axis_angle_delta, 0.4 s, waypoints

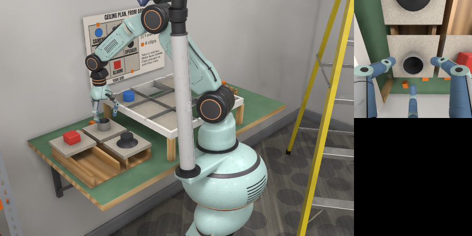R 465 195 137, 0 -1 -100, 49 87 -1, 83, tips 0 -49 146, 43 25 147, -43 25 147. Base. Camera -815 957 891, 64 -61 -47, -69 -73 0

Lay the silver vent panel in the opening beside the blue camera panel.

position: 0.0 0.0 -0.3; rotation: 0.91 -0.20 -0.36 0.2; gripper: 8.1; thumb: 0.0 0.2 0.0; index: -0.2 -0.1 0.0; middle: 0.2 -0.1 0.0
